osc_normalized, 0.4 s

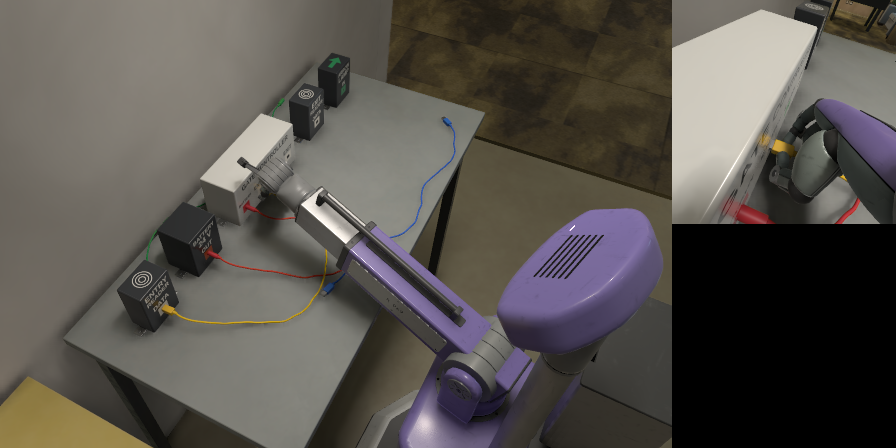R 718 -202 34, 42 13 -90, 4 -99 -12, 0, tips 17 35 104, 19 59 104, 7 33 70, -8 29 64, -17 31 56. Base. Camera 38 642 1156, 32 -57 -76, -87 -49 0

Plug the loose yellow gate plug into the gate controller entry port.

[0.057, 0.004, -0.005, 0.000, 0.000, 0.000, 1.00, 0.000, 0.000, 0.000, -0.002, -0.007, 0.000, 0.000, 0.000, 0.000, 0.000, 0.000, 0.000, 0.000, 0.000, 0.000, 0.000, 0.000, 0.000]
